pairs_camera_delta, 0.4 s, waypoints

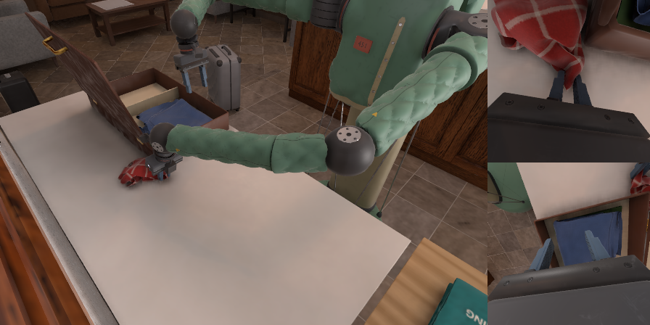R -171 -277 1071, 10 82 56, -72 45 -52, 60. L -276 43 1021, -23 55 80, 72 -45 52, 18. Base. Camera 736, 1 -74 -67

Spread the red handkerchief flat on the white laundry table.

R: position x=+0 y=+0 z=+0 | L: position x=+0 y=+0 z=+0 grip=-4 | base forward=+0 left=+0 turn_left=+0.0
